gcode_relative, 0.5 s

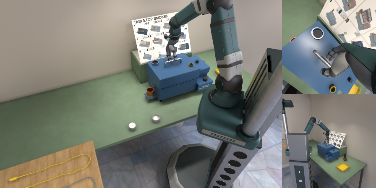R 399 -282 262, -45 40 -80, 60 -53 -60, 40, tips 16 19 124, 23 74 125, 7 74 125. Base. Camera 144 760 960, 31 -65 -69, -91 -41 -3

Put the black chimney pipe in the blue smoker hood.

G91 G1 X10.8 Y48.0 Z61.0 A-1.3 B-1.7 C4.4 S53.5
M100 (thumb) 0.0 -1.0 0.0
M100 (index) 0.0 2.0 0.0
M100 (middle) 0.0 2.0 0.0
